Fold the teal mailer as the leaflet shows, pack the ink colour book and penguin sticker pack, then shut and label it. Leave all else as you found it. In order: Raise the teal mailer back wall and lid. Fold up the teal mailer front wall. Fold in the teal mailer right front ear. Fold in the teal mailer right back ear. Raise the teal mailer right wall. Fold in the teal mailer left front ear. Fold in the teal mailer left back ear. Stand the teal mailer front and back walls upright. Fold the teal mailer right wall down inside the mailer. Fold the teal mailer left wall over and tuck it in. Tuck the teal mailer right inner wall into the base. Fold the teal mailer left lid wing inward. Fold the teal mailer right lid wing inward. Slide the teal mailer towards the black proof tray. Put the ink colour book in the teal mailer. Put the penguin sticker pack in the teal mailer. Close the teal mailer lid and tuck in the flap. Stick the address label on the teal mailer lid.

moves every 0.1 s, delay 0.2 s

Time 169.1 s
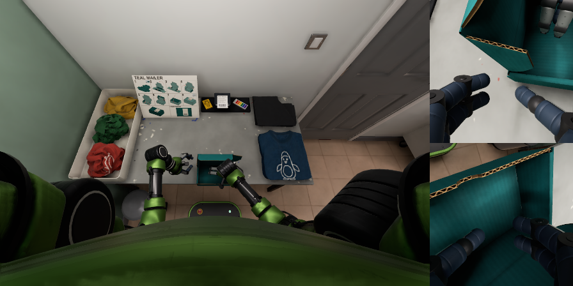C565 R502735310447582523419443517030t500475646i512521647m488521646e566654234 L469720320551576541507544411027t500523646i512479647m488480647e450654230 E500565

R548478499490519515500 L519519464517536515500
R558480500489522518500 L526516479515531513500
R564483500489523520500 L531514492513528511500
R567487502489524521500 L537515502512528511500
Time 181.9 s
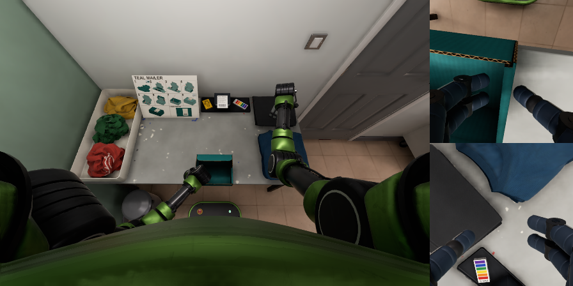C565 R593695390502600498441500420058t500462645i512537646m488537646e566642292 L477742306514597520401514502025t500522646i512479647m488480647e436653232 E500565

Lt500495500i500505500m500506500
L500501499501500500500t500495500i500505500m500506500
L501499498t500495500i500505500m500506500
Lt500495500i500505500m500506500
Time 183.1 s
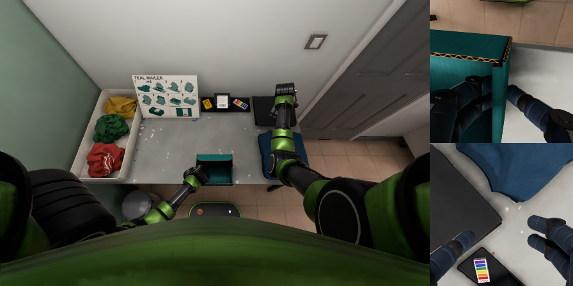C565 R593695390502600498441500420058t500462645i512537646m488537646e566642292 L476745308514597520401514504004t500512645i512490646m488490647e437654233 E500565

L503499487
L502499487
hold
hold
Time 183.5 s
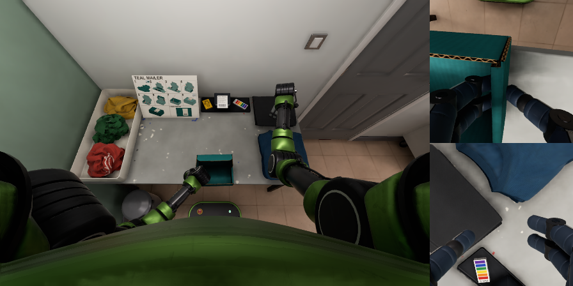C565 R593695390502600498441500420058t500462645i512537646m488537646e566642292 L477745306514597520401513504004t500512645i512489646m488491647e436654232 E500565

hold
hold
B502502500
B509506500
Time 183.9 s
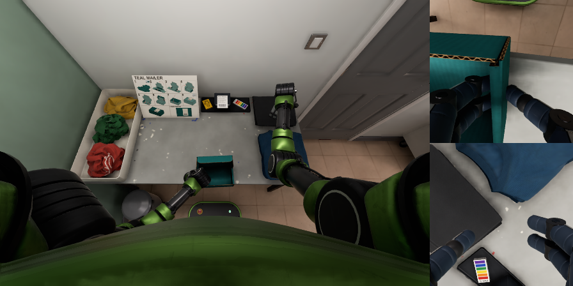C565 R593695390502600498441500420058t500462645i512537646m488537646e566642292 L477745304514597521401513504004t500511645i512489647m488491647e436653232 E500565

B519512500
B530519499
B539526499
B547531499
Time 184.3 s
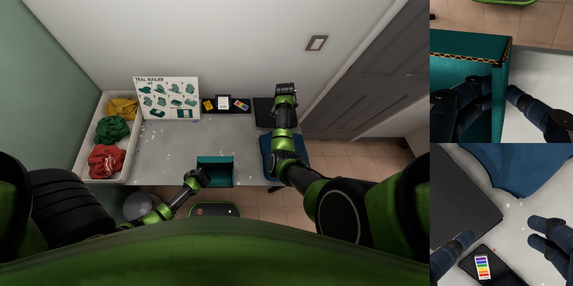C565 R592695392502600499441500420058t500462645i512537646m488537646e566642293 L476744306514597521401513504004t500511645i512490646m488490647e435654233 E500565

B553534499
B556536499
B557538499
L501499498 B556537499
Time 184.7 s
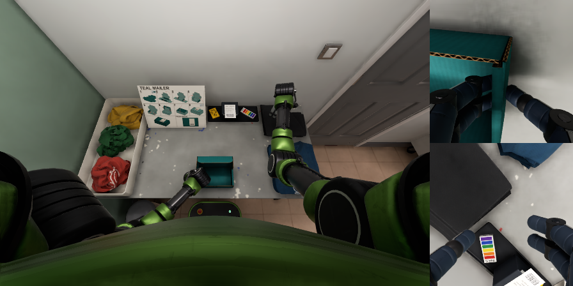C565 R592695391502600498441500420058t500462645i512537646m488537646e566642292 L477745305514597521401514504004t500511645i512490646m488490647e436653232 E500565

Lt500488495i500510496 B553535499
B549532499
B543528499
B535523499
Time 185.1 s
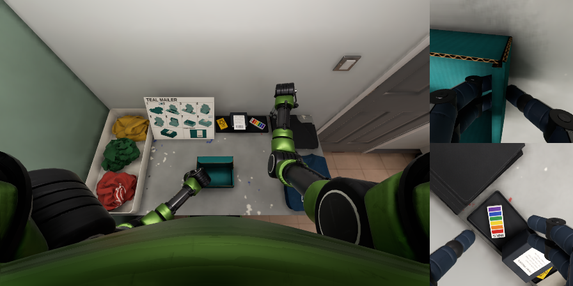C565 R593696390502600498441500420058t500462645i512537646m488537646e568642288 L477745304514597520401514504004t500512645i512490646m488490647e438653228 E500565

B525517500
B515510500
hold
hold
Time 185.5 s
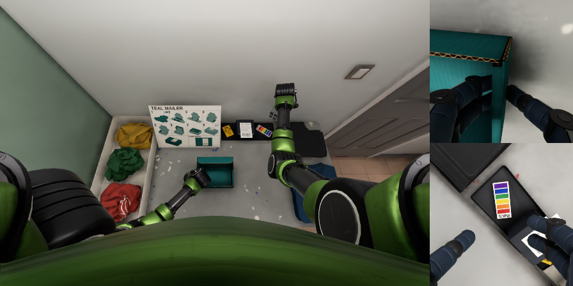C565 R593696389502600498441500420058t500462645i512537646m488537646e568642288 L478745303514597520401514504004t500512645i512490646m488490647e437653229 E500565

hold
hold
hold
hold
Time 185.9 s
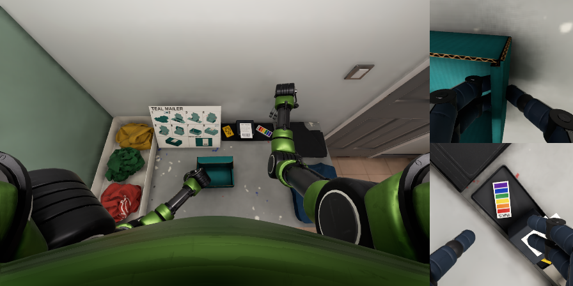C565 R592695390502600498441500420058t500462645i512537646m488537646e565643292 L477745304514597521401513504004t500512645i512490646m488490647e435653232 E500565

hold
hold
hold
hold
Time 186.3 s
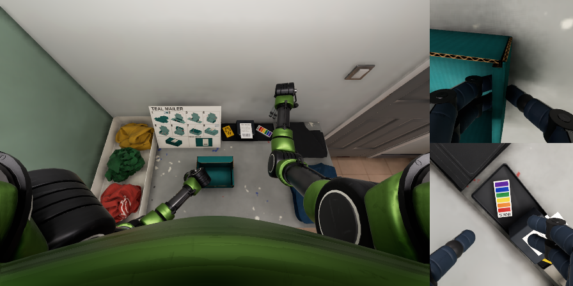C565 R593696390502600498441500420058t500462645i512537646m488537646e567642291 L477745304514597520401514504004t500512645i512490646m488490647e436653231 E500565

hold
hold
hold
R499501499
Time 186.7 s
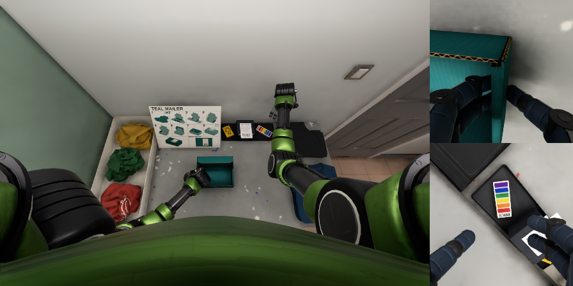C565 R592695390502600498441500420058t500462645i512537646m488537646e566642292 L477745304514597521401513504004t500512645i512490646m488490647e435653232 E500565

R499503499e500504501 L500499499e499504499
R500507498e500507501 Le498507498
R500510498e500512501 Le497511496
R500513499e500515501 L499498499e497514496
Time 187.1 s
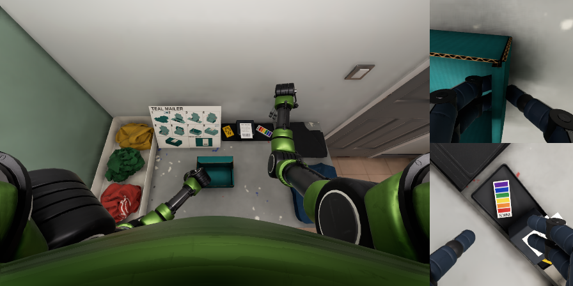C565 R593696390502600498441500420058t500462645i512537646m488537646e566642292 L477744304514597521401514504004t500512645i512490646m488490647e436653231 E500565

R500517499e500518501 Le496517495
R499520499e500521501 Le496520495
R499522499e500523501 L500499499e496522495
R499524499e500525501 Le496524495
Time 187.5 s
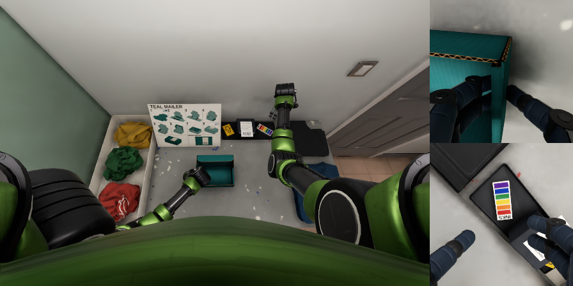C565 R593696390502600498441500420058t500462645i512537646m488537646e566641292 L477739304514597520401513504004t500512645i512490646m488490647e434652230 E500565

R500525499e500526501 Le496525495
R500526499e500526501 Le496525495
R500525499e500526501 Le497525496
R500525499e500526501 Li500511495e498525497
